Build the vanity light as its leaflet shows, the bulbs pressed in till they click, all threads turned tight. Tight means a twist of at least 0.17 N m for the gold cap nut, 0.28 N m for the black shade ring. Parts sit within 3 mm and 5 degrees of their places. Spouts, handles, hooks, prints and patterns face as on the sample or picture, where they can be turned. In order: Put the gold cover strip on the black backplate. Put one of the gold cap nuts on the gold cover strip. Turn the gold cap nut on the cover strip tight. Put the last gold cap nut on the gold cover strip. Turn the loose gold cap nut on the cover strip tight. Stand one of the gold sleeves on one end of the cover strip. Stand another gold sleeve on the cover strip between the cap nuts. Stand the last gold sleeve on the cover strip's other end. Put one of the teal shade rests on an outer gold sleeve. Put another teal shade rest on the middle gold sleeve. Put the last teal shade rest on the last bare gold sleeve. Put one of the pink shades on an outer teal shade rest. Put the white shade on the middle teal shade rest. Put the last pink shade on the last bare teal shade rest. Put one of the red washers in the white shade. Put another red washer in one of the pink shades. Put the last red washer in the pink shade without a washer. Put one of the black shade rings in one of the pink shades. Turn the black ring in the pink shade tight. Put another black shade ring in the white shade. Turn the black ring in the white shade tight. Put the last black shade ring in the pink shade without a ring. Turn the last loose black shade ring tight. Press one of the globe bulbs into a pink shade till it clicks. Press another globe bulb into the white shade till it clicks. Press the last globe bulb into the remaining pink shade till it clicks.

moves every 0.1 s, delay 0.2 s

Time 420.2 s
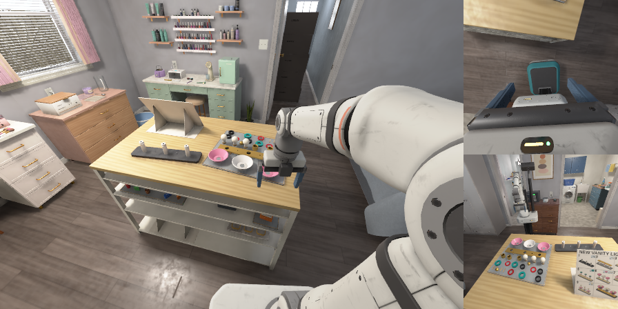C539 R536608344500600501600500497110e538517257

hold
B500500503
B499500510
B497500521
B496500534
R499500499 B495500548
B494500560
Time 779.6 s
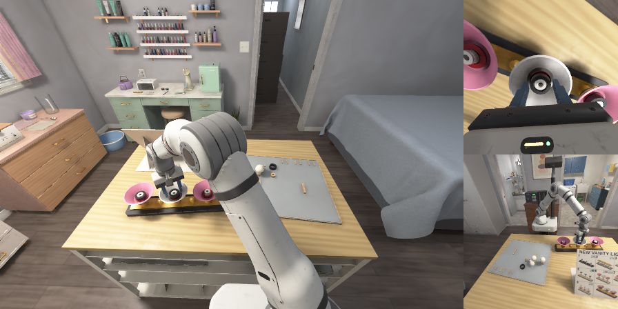C539 R436649368500600501414500448049e491544311

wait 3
R500500500500500500494
hold
hold
R500500500500523500500
R500500500500547500500
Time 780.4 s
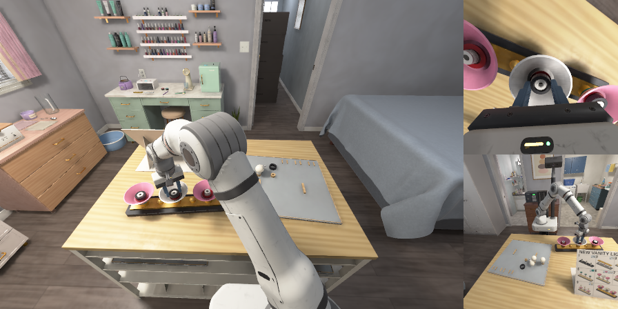C539 R436649368500600501414500448041e491544311

R500500499500557500500
R499500499500557500500
R499500499500557500500
R499500499500557500500
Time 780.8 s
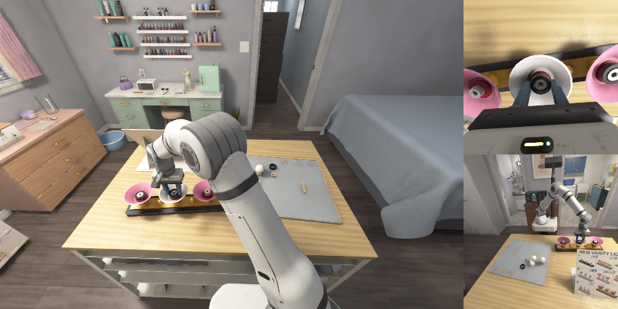C539 R436650368500600500402500520041e491544311

R498500500500557500500
R498500500500557500500
R498500500501557500500
R498500500501557500500
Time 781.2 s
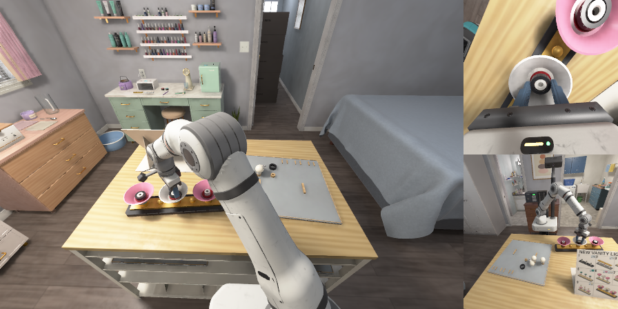C539 R436650368500600500441500580041e491544311

R498500500501558501500
R497500501501558501500
R498500501501557501500
R498500501501557501500
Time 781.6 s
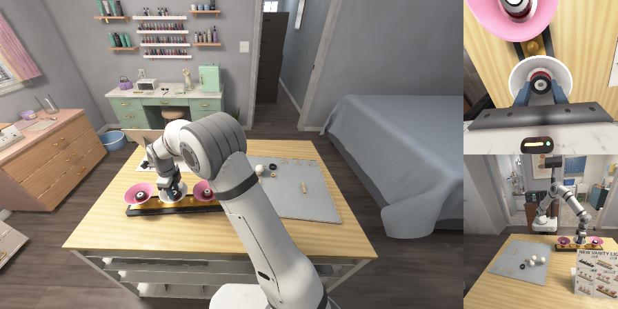C539 R436650368500600500520500598041e491544311

R498500502501557501500
R498500502501557500500
R498500502501557500500
R499500501501557500500
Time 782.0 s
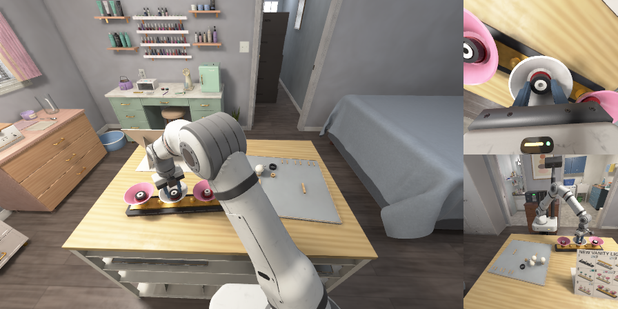C539 R436650368500600500591500542041e491544311

R499500501501558501500
R499500501501558500500
R499500501501557500500
R499500501501557500500
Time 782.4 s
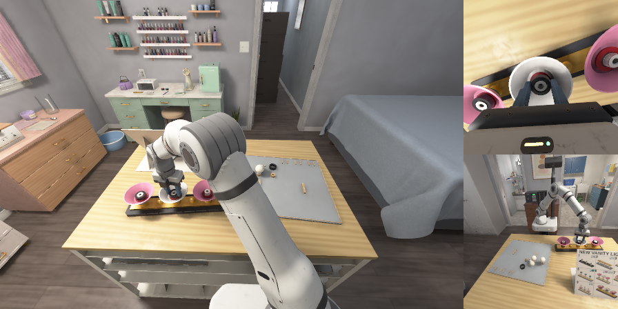C539 R436650368500600500592499460040e491544311

R499500501501557500500
R499500501501557500500
R499500501501557500500
R499500501501558500500
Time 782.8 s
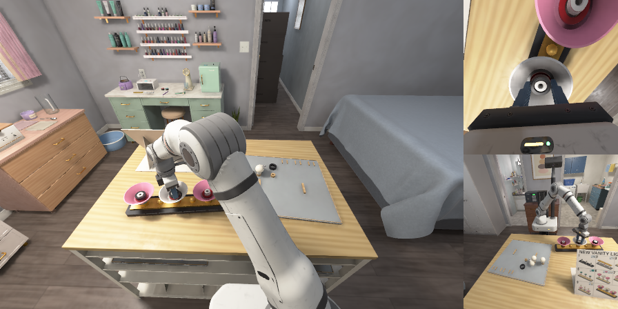C539 R436650368500600500542500409040e491544311

R499500501501558500500
R499500501501554500500
R499500501501534500500
hold
